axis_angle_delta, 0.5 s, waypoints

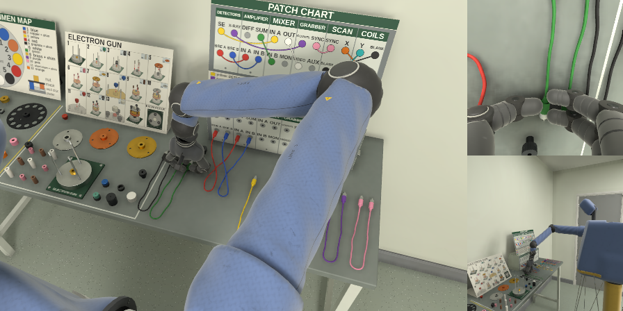R 753 71 856, 18 13 -97, 5 99 14, 5, tips 0 -15 159, 15 11 160, -15 14 161. Base. Camera 24 -310 1843, 63 19 -75, 29 -96 0

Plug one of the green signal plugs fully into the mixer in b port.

position: -1.5 -0.6 3.5; gripper: 0.0; thumb: 0.0 0.5 -0.2; index: 0.0 -0.3 -0.1; middle: 0.0 -0.5 -0.2
base: 0.0 0.0 0.0
